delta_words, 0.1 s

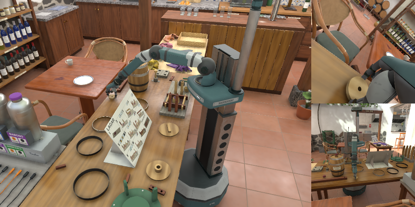R -356 1024 1571, 0 100 0, -92 0 38, 33, tips 15 13 124, 16 78 125, 6 44 68. Base. Camera 1049, 0 57 82, 100 0 0

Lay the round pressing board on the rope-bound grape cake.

R up 36 close 15t501519498i502481497m500500497 B500500500
